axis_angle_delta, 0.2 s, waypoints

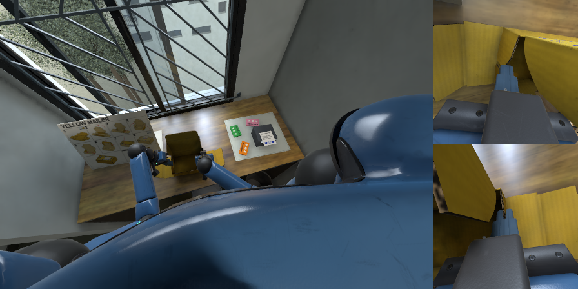R 429 -54 40, 55 -7 -83, -12 -99 0, 2. L 438 144 59, -4 -39 -92, -12 -91 39, 0. Base. Camera 87 -22 864, 43 -14 -89, -31 -95 0

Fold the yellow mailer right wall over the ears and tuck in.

right position: -1.4 -0.1 4.3; rotation: 0.26 0.76 0.60 1.8; gripper: 2.6
left position: -0.1 -0.1 -0.8; rotation: 0.20 0.85 0.49 0.3; gripper: 0.4
base: 0.0 0.0 0.1
